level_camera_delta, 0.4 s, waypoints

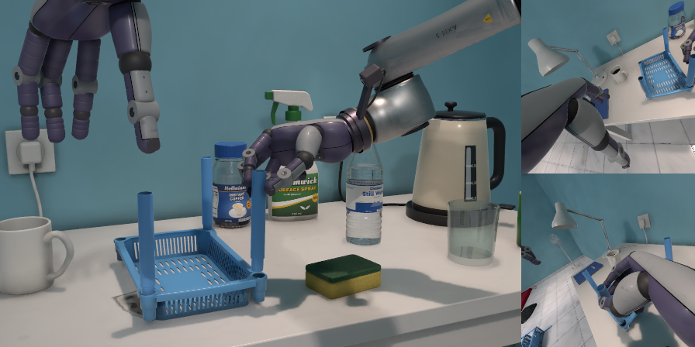R 1 144 706, -47 51 -73, -86 -5 51, 13, tips 17 37 136, 24 67 138, 6 65 137, -11 27 74. L -133 49 470, 0 100 0, 72 0 -69, 106, tips 17 12 136, 28 -115 137, 6 -116 138, -18 -116 134. Camera 310, 0 18 98, 100 1 0

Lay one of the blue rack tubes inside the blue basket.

R500491499500500500487t501509498i499494498m500497499r500500497 L500500500
